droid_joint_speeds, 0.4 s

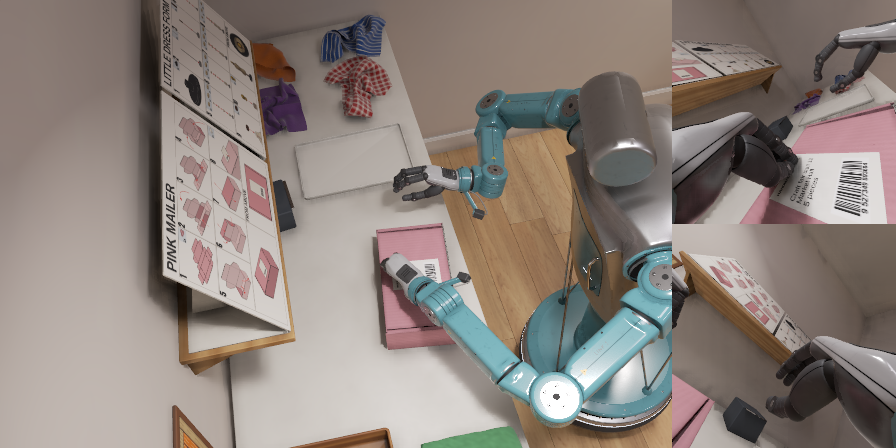R joints 54 48 -65 137 -44 -80 84, 564 -181 934, 90 -3 -44, 43 -8 90, 28, tips 15 25 124, 21 68 125, 4 68 125. L joints 89 37 -76 98 78 -30 11, 610 8 881, 12 -48 -87, -60 66 -45, 0, tips 12 -44 122, 23 -49 125, 3 -51 126. Torso joints 158. Base. Camera 669 826 2213, 4 -59 -80, -99 9 -12

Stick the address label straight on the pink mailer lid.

[0.00, 0.00, 0.00, -0.01, 0.01, 0.01, 0.00, 0.71, 0.000, 0.000, 0.000, 0.000, 0.000, 0.000, 0.000, 0.000, 0.000, 0.02, -0.01, -0.04, -0.03, 0.02, 0.03, -0.01, 1.00, 0.002, -0.009, -0.001, -0.002, 0.005, -0.004, 0.002, 0.005, -0.003, -0.001, 0.000, 0.000, 0.000]
